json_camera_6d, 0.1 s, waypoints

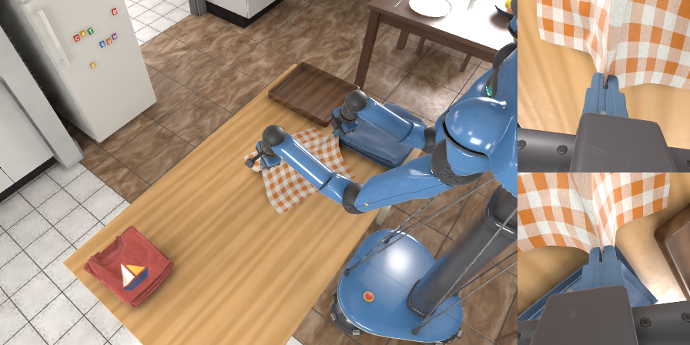R 307 -157 1476, -10 38 92, -44 -85 30, 3. L 22 -29 1387, -11 38 92, 47 84 -28, 3. Base. Camera 1213, -2 -60 -80
{"right": {"position": [0.307, -0.157, 1.476], "rotation": [-0.890, 0.378, -0.253, -0.444, -0.846, 0.296], "gripper": 0.003}, "left": {"position": [0.022, -0.029, 1.387], "rotation": [0.877, -0.397, 0.271, 0.467, 0.837, -0.284], "gripper": 0.003}, "base": [0.000, 0.000, 0.000]}

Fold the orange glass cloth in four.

{"right": {"position": [0.299, -0.161, 1.467], "rotation": [-0.889, 0.380, -0.254, -0.442, -0.858, 0.263], "gripper": 0.000}, "left": {"position": [0.015, -0.033, 1.379], "rotation": [0.877, -0.399, 0.266, 0.470, 0.829, -0.304], "gripper": 0.006}, "base": [0.000, 0.000, 0.000]}
